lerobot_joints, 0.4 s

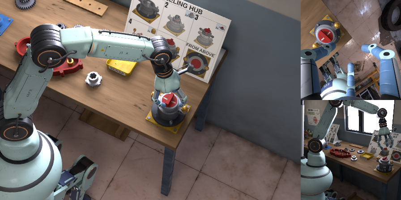R joints 46 14 91 -6 57 111, 330 -411 262, -4 -28 -96, -89 -43 16, 64, tips 0 -48 147, 32 18 147, -32 18 147. Torso joints 180. Base. Camera -426 -791 1834, 40 25 -88, 54 -84 1
{"j1.pos": 46.2, "j2.pos": 14.5, "j3.pos": 91.4, "j4.pos": -6.1, "j5.pos": 56.7, "j6.pos": 111.3, "grip.pos": 45, "thumb_x.pos": 0.0, "thumb_y.pos": -47.5, "thumb_z.pos": 146.8, "index_x.pos": 31.6, "index_y.pos": 18.2, "index_z.pos": 146.9, "middle_x.pos": -31.6, "middle_y.pos": 18.2, "middle_z.pos": 146.9, "t1.pos": 180.0, "forward.pos": 0.0, "left.pos": 0.0, "turn_left.pos": 0.0}

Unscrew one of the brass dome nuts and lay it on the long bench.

{"j1.pos": 46.7, "j2.pos": 27.1, "j3.pos": 80.0, "j4.pos": 2.9, "j5.pos": 61.9, "j6.pos": 100.8, "grip.pos": 25, "thumb_x.pos": 0.0, "thumb_y.pos": -27.4, "thumb_z.pos": 146.8, "index_x.pos": 21.1, "index_y.pos": 12.2, "index_z.pos": 146.9, "middle_x.pos": -21.1, "middle_y.pos": 12.2, "middle_z.pos": 146.9, "t1.pos": 180.0, "forward.pos": -0.1, "left.pos": 0.2, "turn_left.pos": 0.0}
